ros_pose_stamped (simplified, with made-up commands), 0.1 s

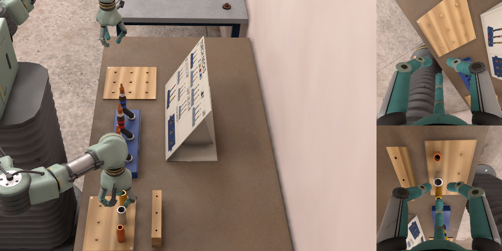R 482 -353 144, 0 1 -100, -86 52 0, 37, tips 0 -26 146, 23 13 146, -23 13 147. L 413 328 245, 0 0 -100, 100 0 0, 35, tips 0 26 146, 22 -13 146, -22 -13 146. Base. Camera 627 -1221 1375, 5 69 -72, 100 -3 3
right_pose: {position: {x: 0.4819, y: -0.3527, z: 0.1438}, orientation: {x: -0.492, y: 0.871, z: 0.003, w: 0.002}}
right_gripper: {position: 0.0371}
right_thumb: {thumb_x: 0.0000, thumb_y: -0.0264, thumb_z: 0.1463}
right_index: {index_x: 0.0233, index_y: 0.0131, index_z: 0.1461}
right_middle: {middle_x: -0.0229, middle_y: 0.0134, middle_z: 0.1467}
left_pose: {position: {x: 0.4129, y: 0.3276, z: 0.2454}, orientation: {x: 0.706, y: 0.709, z: 0.000, w: 0.000}}
left_gripper: {position: 0.0353}
left_thumb: {thumb_x: 0.0000, thumb_y: 0.0259, thumb_z: 0.1462}
left_index: {index_x: 0.0220, index_y: -0.0126, index_z: 0.1464}
left_middle: {middle_x: -0.0223, middle_y: -0.0130, middle_z: 0.1461}
base: {forward: 0.0000, left: 0.0000, turn_left: 0.000}

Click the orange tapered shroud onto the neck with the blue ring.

right_pose: {position: {x: 0.4849, y: -0.4020, z: 0.1163}, orientation: {x: -0.642, y: 0.767, z: 0.000, w: -0.001}}
right_gripper: {position: 0.0372}
right_thumb: {thumb_x: 0.0000, thumb_y: -0.0265, thumb_z: 0.1463}
right_index: {index_x: 0.0237, index_y: 0.0129, index_z: 0.1461}
right_middle: {middle_x: -0.0227, middle_y: 0.0137, middle_z: 0.1465}
left_pose: {position: {x: 0.4131, y: 0.3277, z: 0.2454}, orientation: {x: 0.706, y: 0.709, z: 0.000, w: 0.000}}
left_gripper: {position: 0.0354}
left_thumb: {thumb_x: 0.0000, thumb_y: 0.0253, thumb_z: 0.1462}
left_index: {index_x: 0.0217, index_y: -0.0120, index_z: 0.1458}
left_middle: {middle_x: -0.0227, middle_y: -0.0122, middle_z: 0.1460}
base: {forward: 0.0001, left: -0.0001, turn_left: 0.000}
